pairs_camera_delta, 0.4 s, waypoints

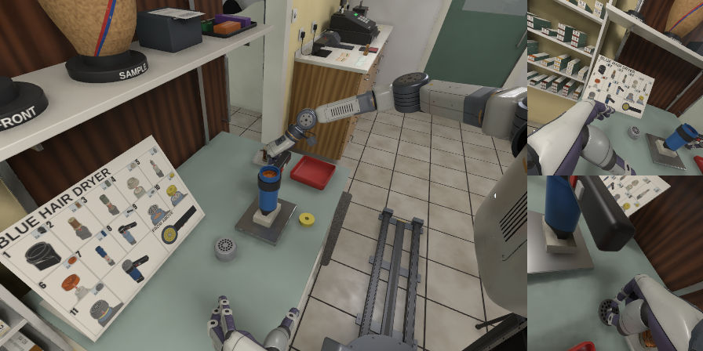R 47 -21 1036, -2 77 64, -97 13 -20, 0, tips 15 37 124, 16 58 125, 7 45 62, -10 43 56, -22 42 51. L -10 219 447, 8 -17 98, 99 9 -6, 96, tips 15 12 123, 21 -106 124, 4 -106 125, -13 -107 122, -28 -104 102. Base. Camera 688, 3 -77 -64

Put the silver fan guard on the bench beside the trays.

R: position x=-1 y=+18 z=+14 rotation rx=+0.2 ry=-0.1 rz=+0.2 grip=+1 thumb thumb_x=+1 thumb_y=+13 thumb_z=-5 index index_x=+2 index_y=-12 index_z=-4 middle middle_x=+0 middle_y=+0 middle_z=+0 ring ring_x=+0 ring_y=+0 ring_z=+0 little little_x=+1 little_y=-1 little_z=+1 | L: position x=+0 y=+0 z=+0 rotation rx=+0.0 ry=+0.0 rz=+0.0 | base forward=+0 left=+0 turn_left=+0.0
